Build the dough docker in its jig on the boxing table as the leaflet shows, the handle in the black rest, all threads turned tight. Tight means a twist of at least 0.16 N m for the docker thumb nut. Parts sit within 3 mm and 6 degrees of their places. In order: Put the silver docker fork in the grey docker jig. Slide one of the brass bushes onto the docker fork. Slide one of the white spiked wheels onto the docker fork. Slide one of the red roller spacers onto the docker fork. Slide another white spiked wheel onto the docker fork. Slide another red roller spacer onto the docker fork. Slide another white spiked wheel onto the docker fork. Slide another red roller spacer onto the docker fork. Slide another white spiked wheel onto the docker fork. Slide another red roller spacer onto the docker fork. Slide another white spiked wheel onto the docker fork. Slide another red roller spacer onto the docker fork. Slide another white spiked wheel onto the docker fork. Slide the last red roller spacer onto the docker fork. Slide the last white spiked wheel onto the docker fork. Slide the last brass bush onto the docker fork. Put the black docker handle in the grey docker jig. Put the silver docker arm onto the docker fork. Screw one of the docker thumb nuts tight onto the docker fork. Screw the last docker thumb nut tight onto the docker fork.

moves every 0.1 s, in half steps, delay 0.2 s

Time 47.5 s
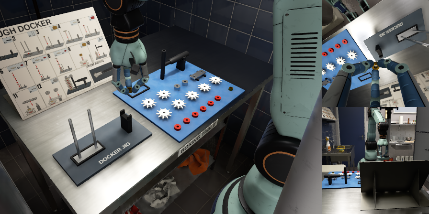C541 R478600387501600501402500521013t500487646i512507646m485508647e546502345

R407496433499494502500
R411500436499496502500
R425500447
R449502465
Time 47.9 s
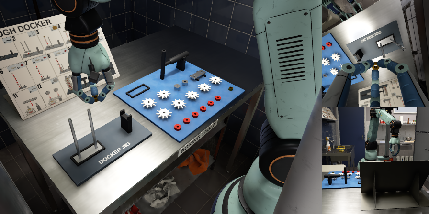C541 R458598372501600501401501515013t500487646i512507646m485508647e535505345

R470502481
R485500490
R492500495
hold
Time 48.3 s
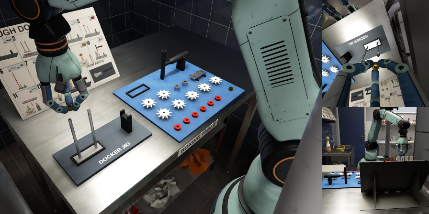C541 R446598363501600500401501514013t500487646i512507646m485508647e527509345

hold
R500500500499500502500
hold
hold
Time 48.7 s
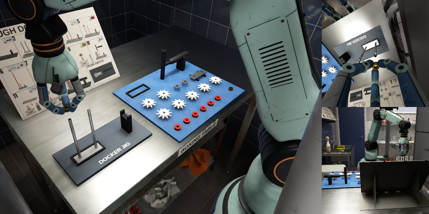C541 R444598362501600500401501514013t500487646i512507646m485508647e526510345

R504506493
R507510485
R508512484
R507510485
